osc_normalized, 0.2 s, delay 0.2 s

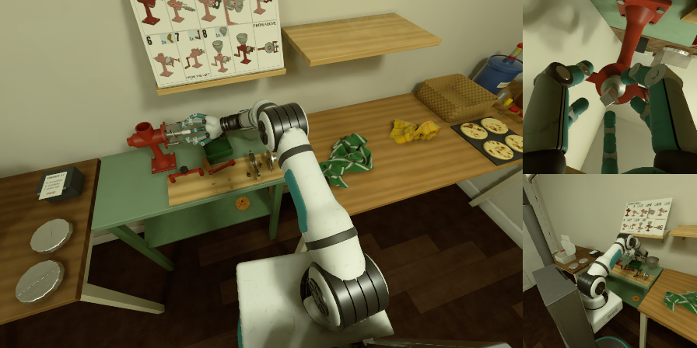R 740 368 149, 10 97 -21, -76 21 61, 66, tips 0 -47 152, 33 -11 146, 23 31 150, -22 31 149, -37 -12 147. Base. Head -9 54. Camera 16 176 789, 58 -10 -81, -16 -99 0

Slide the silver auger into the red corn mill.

[0.000, 0.000, 0.000, 0.000, 0.000, 0.000, 0.63, 0.000, 0.089, -0.021, 0.000, 0.000, 0.000, -0.019, -0.026, 0.005, 0.019, -0.026, 0.005, 0.000, 0.000, 0.000, 0.000, 0.000, 0.000, 0.000, 0.000]
